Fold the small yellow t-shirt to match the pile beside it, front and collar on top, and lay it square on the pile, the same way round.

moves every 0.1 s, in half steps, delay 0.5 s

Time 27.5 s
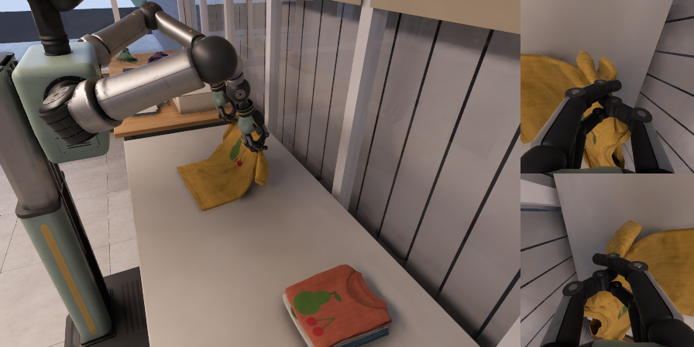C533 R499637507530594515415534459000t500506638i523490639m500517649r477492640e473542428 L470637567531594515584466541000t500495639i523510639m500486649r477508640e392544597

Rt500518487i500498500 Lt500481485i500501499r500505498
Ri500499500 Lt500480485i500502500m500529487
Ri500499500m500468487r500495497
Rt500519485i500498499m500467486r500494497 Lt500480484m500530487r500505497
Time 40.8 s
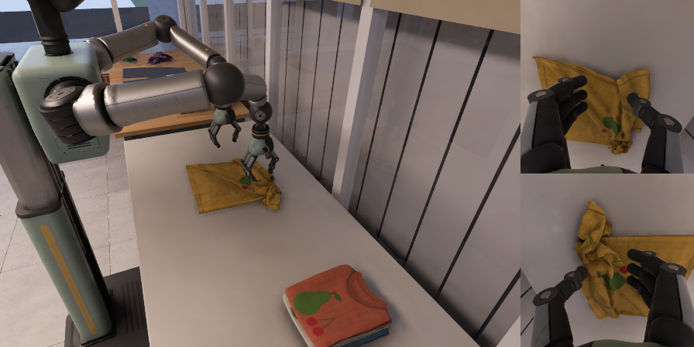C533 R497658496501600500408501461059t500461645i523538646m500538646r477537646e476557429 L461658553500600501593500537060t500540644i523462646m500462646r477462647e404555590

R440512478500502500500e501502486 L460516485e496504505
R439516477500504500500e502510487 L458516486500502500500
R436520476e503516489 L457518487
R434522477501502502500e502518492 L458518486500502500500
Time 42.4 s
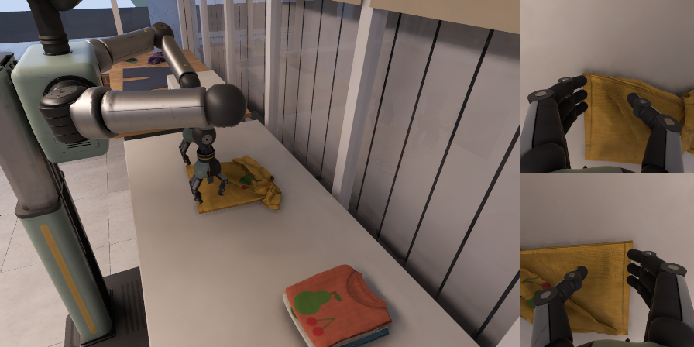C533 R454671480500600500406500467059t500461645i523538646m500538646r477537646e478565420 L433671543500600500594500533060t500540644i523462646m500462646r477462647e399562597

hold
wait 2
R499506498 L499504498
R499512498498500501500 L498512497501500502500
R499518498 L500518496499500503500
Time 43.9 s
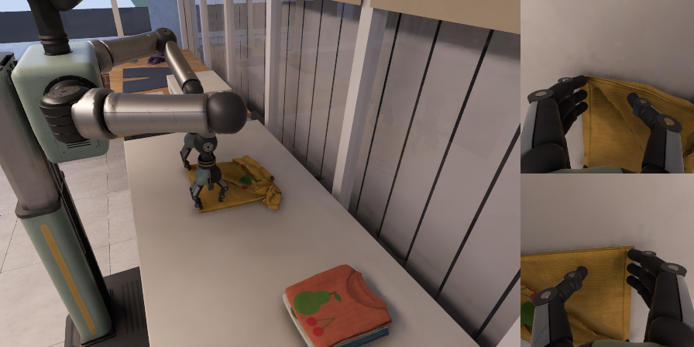C533 R454679480498600499406498467059t500461645i523538646m500538646r477537646e478570422 L434679542497600499594503533060t500540644i523462646m500462646r477462647e402567595

hold
R497500499 L499502498
R497502499
R497504499 L497504499
R499504498
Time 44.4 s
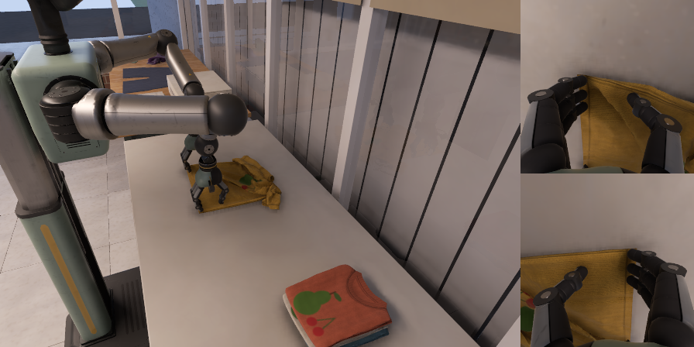C533 R454680480498600498406498467059t500461645i523538646m500538646r477537646e478571422 L434680542497600499594503533060t500540644i523462646m500462646r477462647e402568595

R499504498 L497504499
L497504499
R499502498 L497504499
R499504498 Lt500500501
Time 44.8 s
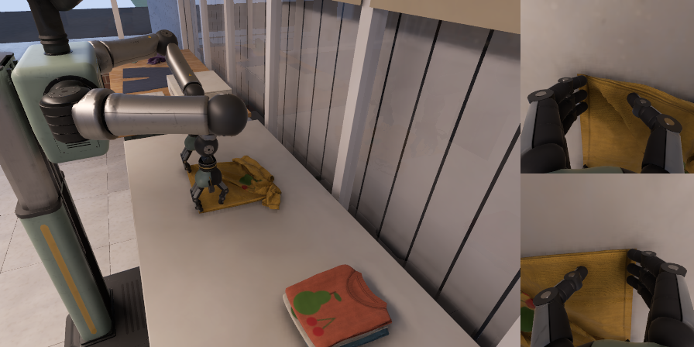C533 R454681480498600498406497467059t500461645i523538646m500538646r477537646e478572422 L434680542497600499594503533060t500540644i523462646m500462646r477462647e402568595

Rm500501501r500501501
hold
hold
Rm500499500r500500501 Lt500497500i500503500m500503500r500503500
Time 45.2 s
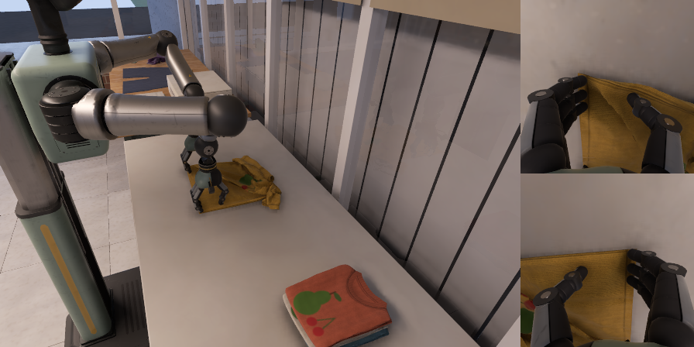C533 R454681480498600499406498467059t500461645i523538646m500538646r477537646e478572422 L434681542498600500594502533060t500540644i523462646m500462646r477462647e402568595

R499502498t500505500i500498500m500497500r500497500 Lt500495500
Rt500511499i500495500m500495499r500495499 Lt500490499i500505500m500505500r500505500
R499502498500500500500t500514498i500493500m500493499r500492499 Lt500485497i500507499m500507499r500507499
Rt500513498i500492499m500492499r500492499 L496502500t500486497i500507499m500507499r500507499
R497502499t500511498i500492499m500492499r500492499 Lt500488498i500507500m500508499r500508499
Rt500509498i500492499m500492499r500492499 L497502499t500491499i500507500m500507500r500507500
Rt500507499i500494500m500493500r500493500 Li500506500m500506500r500507500
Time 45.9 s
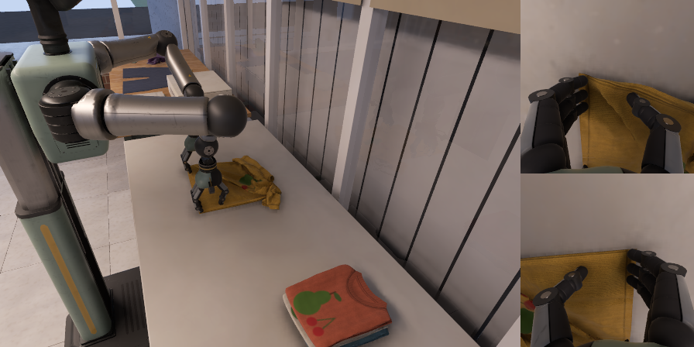C533 R454681480498600499406497467057t500462645i523537646m500537647r477537647e478572422 L434681542498600500594502533056t500538645i523464646m500464646r477464647e402568595

R499502498t500503500 Lt500497500
Rt500500502m500498501 L500502500t500500501m500503500
Rt500498502m500499501 Lt500501502
R500504500i500499501r500499501 L497504499t500502502i500500501m500501501
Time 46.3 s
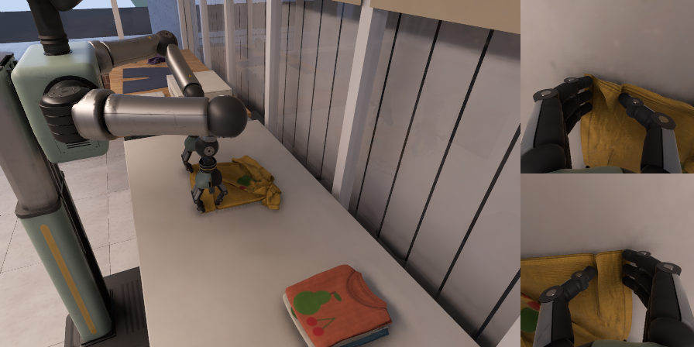C533 R454681480497600499406497467034t500476643i523528645m500528645r477528645e478572422 L434681542497600499594503533034t500524642i523472646m500472646r477472646e402569595

Rt500498501 Lt500503502
hold
R502502499t500498501 L500502500
Rt500496501i500501500m500501501r500501501 Lt500505501i500499500m500498500r500498501
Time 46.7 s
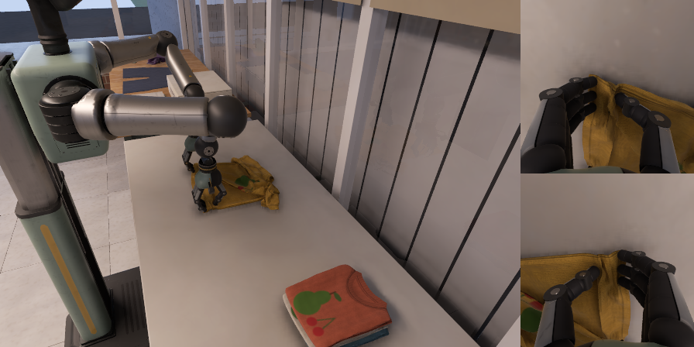C533 R454681480497600499406497467026t500479643i523523645m500523646r477523645e478572422 L434681542497600499594503533025t500520643i523477645m500477645r477477646e402569595

Rt500494501i500503500m500503500r500503500 Lt500507501i500497500m500497500r500497501
Rt500494501m500503500 Lr500497501
Rt500494501i500503500r500503500 L497504499t500507502m500497501r500497501
Rt500494501m500503501r500503501 Lt500507502m500497501r500497501
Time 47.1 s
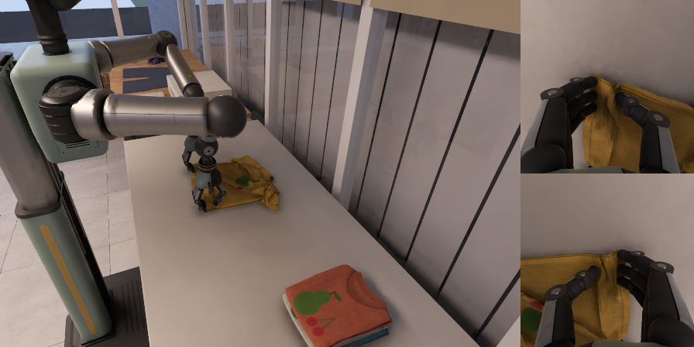C533 R454681480497600499406497467027t500479644i523523646m500523646r477523646e478572422 L433681542497600499594503533025t500520643i523477646m500478646r477478646e402569595

Rt500500501i500498501m500498501r500499501 L497502499t500503501m500499500r500499500
Rt500504500i500498500m500499500r500499500 Lt500497500i500502500m500502500r500502500
Rt500509498i500496499m500496499r500496499 Lt500492498i500505499m500505499r500505499
Rt500513496i500493498m500494498r500494498 Lt500489497i500506499m500507499r500507499
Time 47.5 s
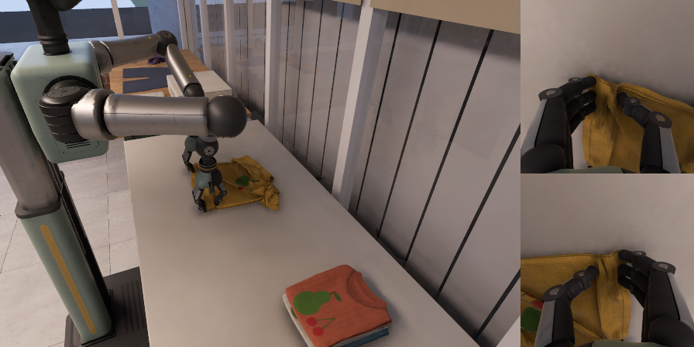C533 R454681480498600499406497467032t500475644i523525646m500525646r477525646e478572422 L434681542497600499594503533030t500524644i523475646m500475646r477476646e402569595

R497502499m500494499r500494499 Lt500490497i500506499m500506499r500507499
Rt500508498i500495500m500495500r500495500 Lt500492498i500505499m500505499r500506499
Rt500506499i500496500m500496500r500496500 Lt500494499i500505499m500505499r500505499
R499502498i500496500m500496500r500496500 L497502499
Rt500502500 Lt500499501i500502500m500502500r500502500
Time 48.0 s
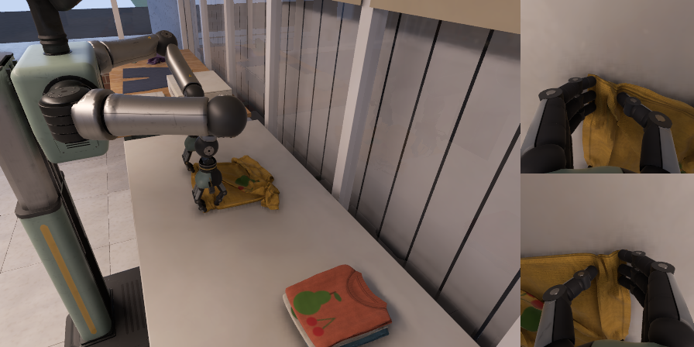C533 R454681480498600499406497467026t500479644i523523646m500523646r477523646e478572422 L434681542497600499594503533025t500521643i523477646m500477646r477478646e402569595

Rt500499501i500499500 L500502500t500502502i500500501
R500504500t500498502i500501501m500500501r500500501 Lt500504502m500500501r500500501
Rt500497502r500501501 Lt500504502i500499501
Rt500497502 L500504500t500504502m500499501r500499501
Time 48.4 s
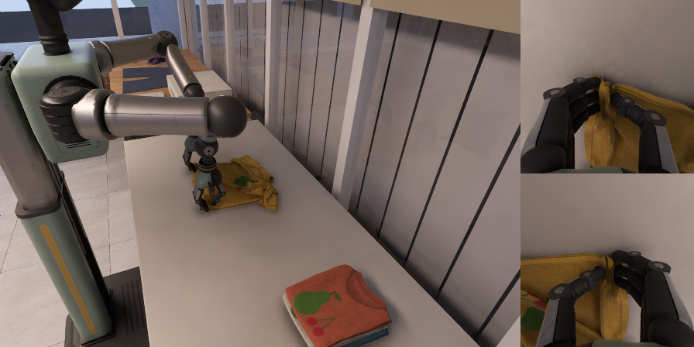C533 R454681480497600499406497467012t500488641i523517645m500518645r477517645e478572422 L433681542497600499594503533010t500512641i523483645m500483645r477484645e402569595

Rr500501501 Lt500504502i500499501
R499502498t500498501 Lt500501501i500501501m500501501r500501501
Rt500497501i500501501 L499502498i500501500
R500504500t500498501i500499501m500499501r500500501 Lt500497500i500503500m500503500r500503500
Rt500499501i500501501m500501501r500502501 Lt500492497i500505498m500505498r500505498
Rt500504499i500498500m500499500r500499500 Lt500492497i500505498m500505498r500505498
R500502500t500509497i500496498m500496499r500496499 Lt500493498i500504499m500505499r500505499
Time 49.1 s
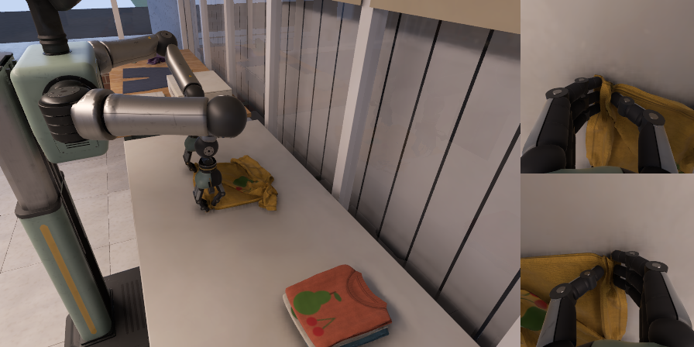C533 R454681480497600499406497467013t500486643i523516646m500516646r477515645e478572422 L434681542497600499594503533011t500513643i523484646m500484646r477485646e402569595

Rt500510496i500495498m500495499r500495499 Li500503500
R499502498t500509497i500496499m500495499 L498502501
R499502498i500497500m500495499r500496500 Lt500495498i500503500m500505499r500503500
Ri500497500 Lm500506499
Rt500506498i500497499m500494499r500497499
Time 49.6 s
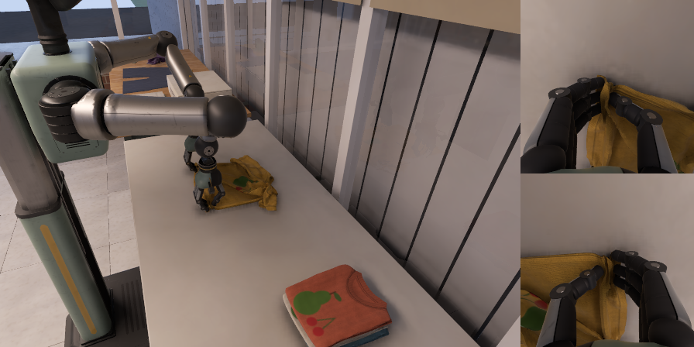C533 R454681480497600499406497467011t500487643i523515646m500516646r477515646e478572422 L434681542497600499594503533003t500508641i523488644m500487645r477489644e402569595

R499504498i500497499r500497499 Lt500494498i500502499r500503499
Li500502499
Rm500494498
Li500502500m500506499
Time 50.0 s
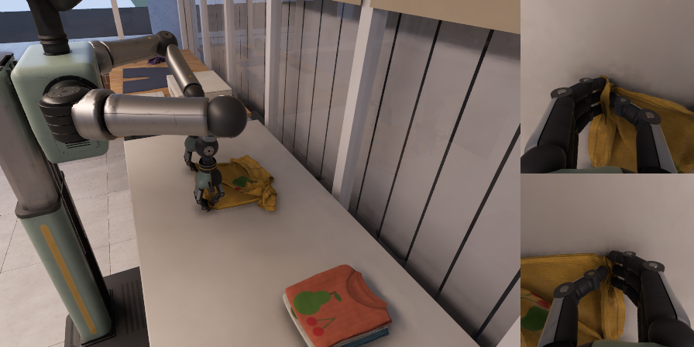C533 R454681480497600499406497467004t500493642i523510645m500514646r477511645e478572422 L433681542497600499594503533002t500507642i523491645m500488646r477492645e402569595

R499502498t500507497 L498502501
Lm500507498
Lt500494497i500502499r500503499
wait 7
R499498498 L497498499
R496490498 L494490499
R493478497m500493498 L491480496
R492468495502500499500r500498499 L490468495501498497500
R491460494 L487460494
R490456495i500498499 L487456494
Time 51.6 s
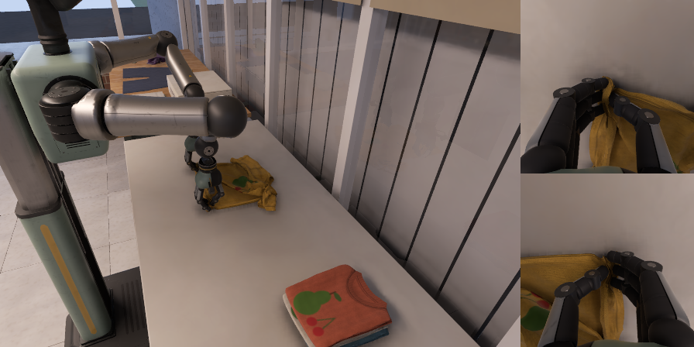C533 R454681480498600499406497467003t500493642i523509645m500514646r477510645e478572422 L433681542497600499594503533001t500507642i523493644m500488646r477493645e402569595

R491456496499498498500m500493498 L487456494500498500500
R492458495i500498500r500498500 L487458494
R492458495500498500500 L484458493500498500500
R491456494500498500500 L486456492502498499500
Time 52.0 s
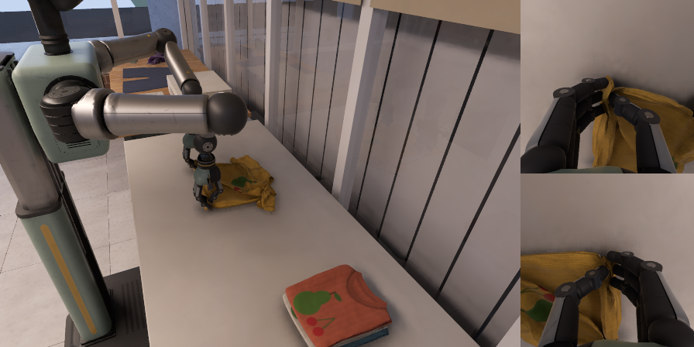C533 R453675479498600499406498467003t500493642i523509645m500514646r477509645e478569419 L432675541498600499594502534001t500507642i523493644m500488646r477494644e400565596

R490456495502498499500 L486456492
R490458495r500498499e493466493 L487458494500498500500
R491458494500498500500i500498499 L487458494e488470500
R491456496e491460496 L485458495500498500500
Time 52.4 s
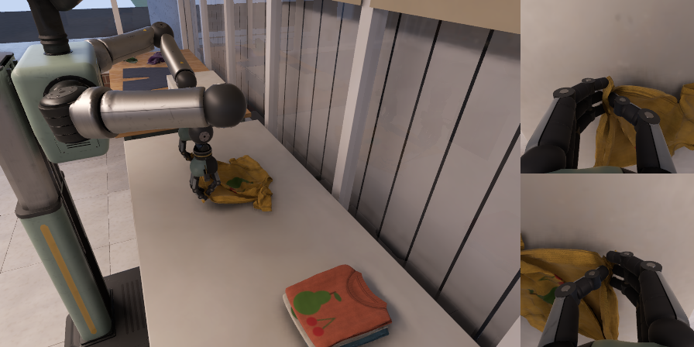C533 R451666478499600499406498466003t500493642i523508645m500514646r477509645e477563418 L429666540499600499594501535001t500507642i523493644m500488646r477494644e398560598

R491458496500498500500t500507497e489452497 L487458494
R491466494e489460497 L489466493
R492474495e492478498 L492476495502500499500
R496484498499500498500m500492498 L493484497
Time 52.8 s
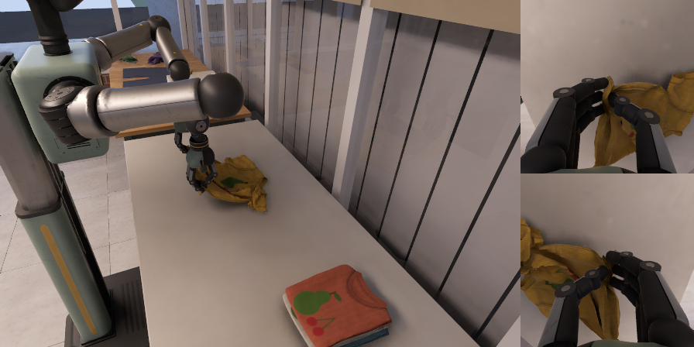C533 R450656477499600500407499464003t500493642i523508645m500514646r477508645e476556415 L426657539499600500593501536001t500507642i523493644m500488646r477494644e395554598

hold
Rr500498500
hold
hold
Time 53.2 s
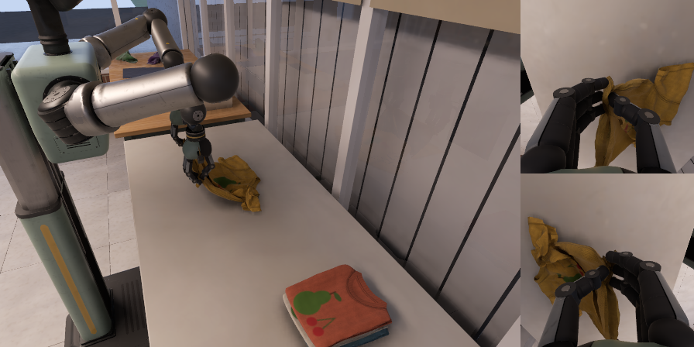C533 R448649476499600500407499464003t500494642i523507644m500514646r477508645e474547414 L424649538500600501593500537001t500507642i523493644m500488646r477494644e394548598

Rt500507497r500497499
hold
R497494499i500498500 L497494499499500498500
R496486498 L496486498
R496472498m500491497 L494472499500498500500
R495458496502498499500 L492458498e486468497
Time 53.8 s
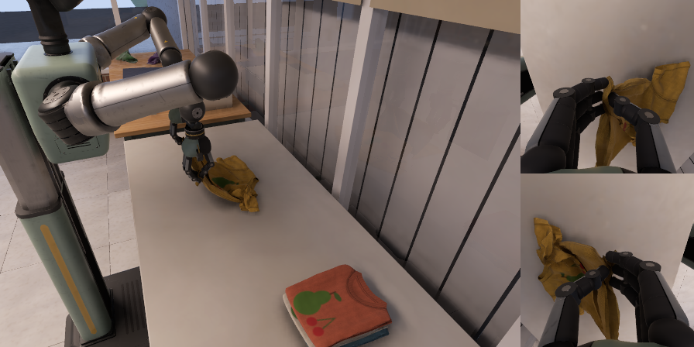C533 R448648476500600499407500464003t500494642i523507644m500514647r477508645e474547415 L424648538500600501593500537001t500507642i523493644m500488646r477494644e393548598

R492450495t500508497 L490450495e480450494
R492444495e482462483 L490444495500498500500e475448494
R492444495e476448484 L488442496e473458498
R493442497501498502500i500498499r500497499e473448483 L491442496e472466501
R494444499m500490497e477460481 L491444496498498501500e472470501
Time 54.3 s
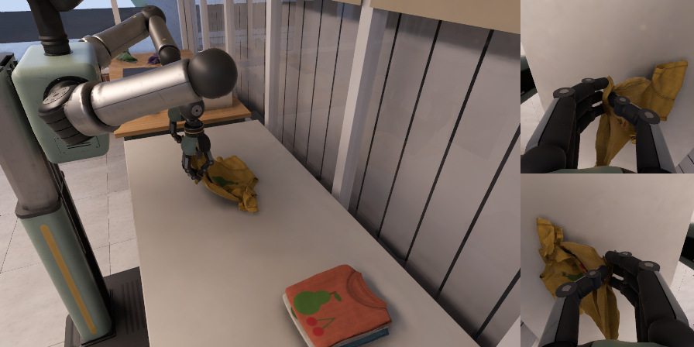C533 R448644476500600500407500463003t500494643i523506645m500514647r477508645e472543413 L423644538500600500593500537001t500507642i523493644m500488646r477494644e391544598

R493444497 L491444496
R494444494500498500500t500508496 L491442496e470466497
R494442494r500497499 L490442495499500498500e463454490
R493444497e476468487 L490444495e465456489
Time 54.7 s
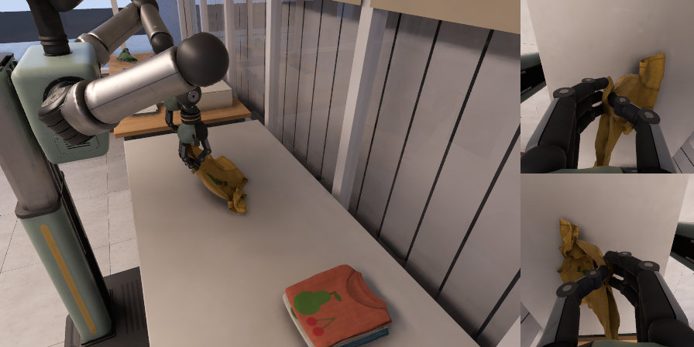C533 R447632475501600500407501463002t500494643i523506645m500514647r477508645e467533409 L421632537500600501592500538001t500507642i523493644m500488646r477494644e385534597

R493448497498498501500e469462488 L489448497500498500500e471470492
R493458497e472466489 L492458498
R496472498e483482492 L494472499
R499486498e495494496 L497484499
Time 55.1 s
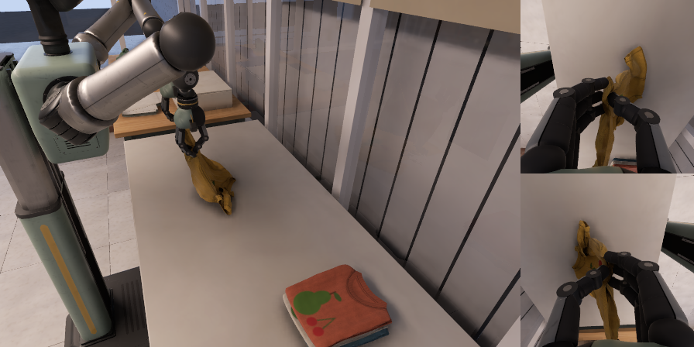C533 R446620474500600501408500461002t500494643i523505644m500514647r477507645e462527404 L420620537500600500592500539001t500507642i523493644m500488646r477494644e378526596

R500494500e499498498
hold
hold
hold
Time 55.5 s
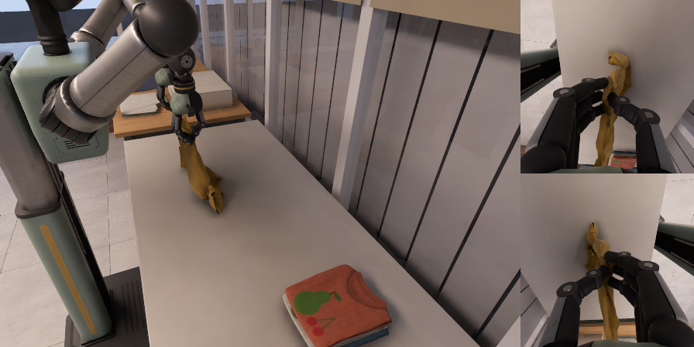C533 R445610474500600500408500460002t500494643i523505644m500514647r477506645e457520401 L418610536501600500592500540001t500507642i523493644m500488646r477494644e372521595

hold
R497496499 L499496498
R497486499e503488501 L499486498e503488501
R497472499502500499500e502474499 L497472499e503472501
